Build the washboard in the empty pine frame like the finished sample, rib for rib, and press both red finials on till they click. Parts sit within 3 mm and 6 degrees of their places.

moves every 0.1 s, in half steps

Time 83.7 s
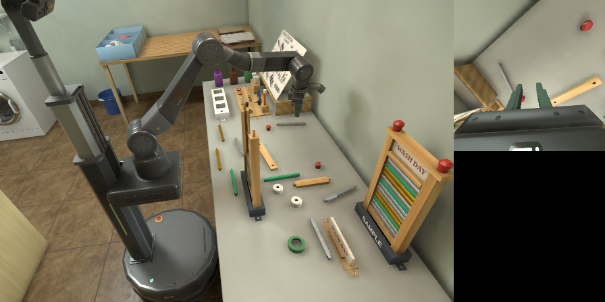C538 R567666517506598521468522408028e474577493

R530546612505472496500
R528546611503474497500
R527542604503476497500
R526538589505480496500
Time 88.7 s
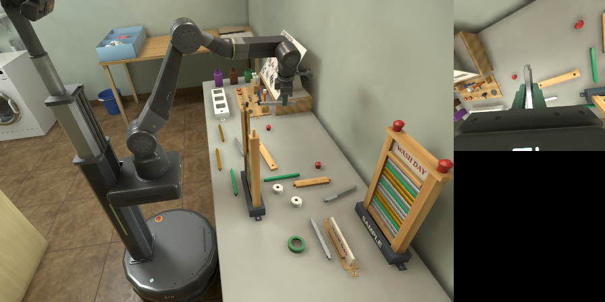C538 R547644505503597525488525404014e456561485

R451424408495534504500
R449426406495544504500
R449426403498548504500
R448428402498552504500
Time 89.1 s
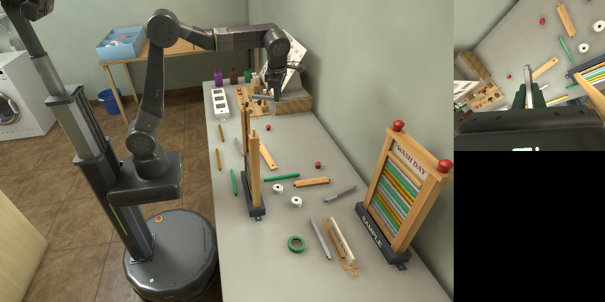C538 R537628485508597522460523411014e441552476

R450432400497554503500
R450434400497556503500
R450434400498556501500
R448436399498556501500
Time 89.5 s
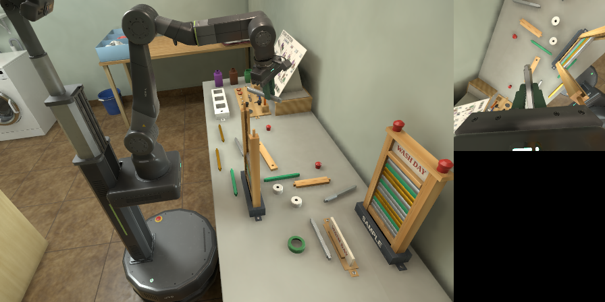C538 R526614464514598516427522435014e427547471

R447440397500556500500
R447444395502554499500
R447450395502550499500
R447468395502544499500
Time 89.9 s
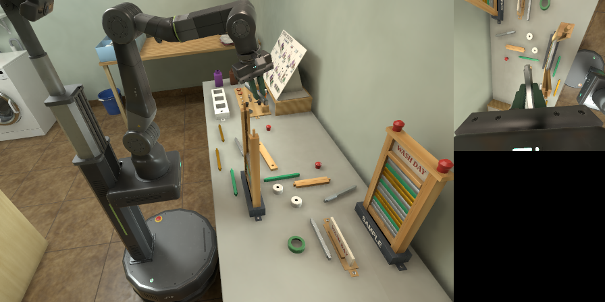C538 R515602441520597511408523468014e416544467

R450490400502538499500
R463518428502528499500
R480540462502516499500
R494540487500508500500
